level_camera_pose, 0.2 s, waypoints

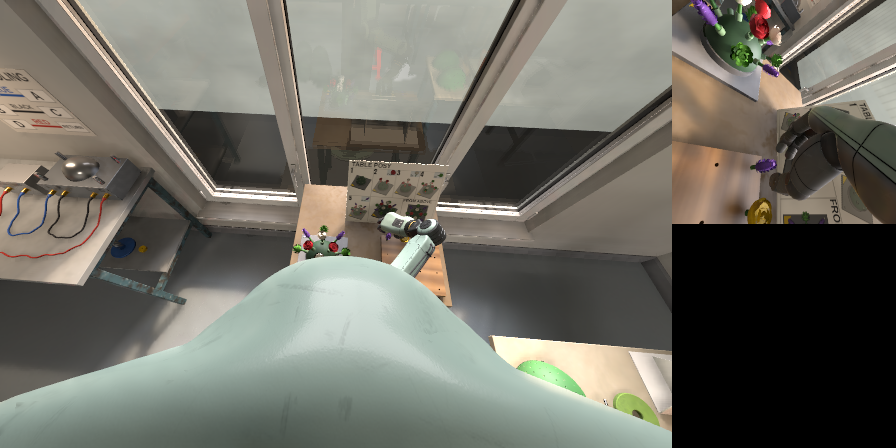R 236 859 446, 19 94 28, -83 0 56, 34, tips 19 29 149, 31 83 150, 8 83 150, -13 49 79. Base. Camera 943, 0 87 49, 100 0 0
R559715362519594528417500556034t500500500i500500500m500500500r500500500 B500500500

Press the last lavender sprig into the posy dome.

R559715361519594528417500556034r500500499
